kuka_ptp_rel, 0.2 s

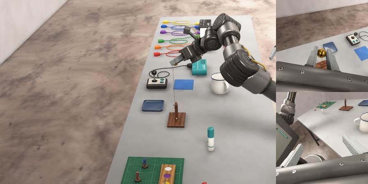R joints 84 38 -49 98 -66 44 -104, 488 -87 168, -26 90 -34, 96 24 -12, 110. L joints 149 47 -120 94 -80 -9 -39, 612 474 282, 74 33 -59, 29 -94 -16, 24. Torso joints 486. Camera -753 1626 1022, 74 -51 -44, -60 -80 -7

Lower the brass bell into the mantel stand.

L: GRIP(17.7)
